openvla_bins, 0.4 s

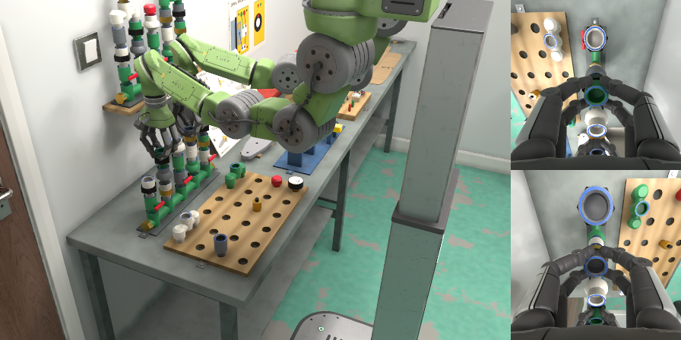R -203 -123 1538, -1 86 51, 91 22 -35, 5, tips 20 -9 144, 18 12 145, -18 15 145, -18 -14 145. L -268 -51 1421, 0 85 53, -88 -25 40, 9, tips 19 13 145, 18 -12 145, -18 -13 145, -18 15 145. Base. Camera 904, 0 -85 -53

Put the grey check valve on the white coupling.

128 123 125 128 128 128 0 128 128 128 128 128 128 128 128 128 128 128 128 128 126 127 128 128 128 0 128 128 128 128 128 128 128 128 128 128 128 128 128 128 128
